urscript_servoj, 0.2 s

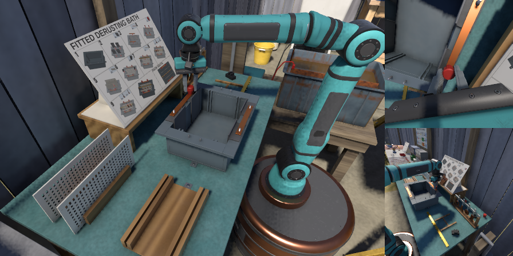R joints -26 -9 101 0 88 74, 511 218 154, 0 0 -100, 75 66 0, 27. Base. Camera 85 910 639, 39 -65 -65, -86 -52 0
servoj([-0.4497, -0.1631, 1.7697, 0.0040, 1.5322, 1.2934])
rq_move(193)
set_base([0.000, 0.000, 0.0000])

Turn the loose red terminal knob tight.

servoj([-0.4532, -0.1611, 1.7663, -0.0061, 1.5370, 1.9517])
rq_move(255)
set_base([0.000, 0.000, -0.0001])
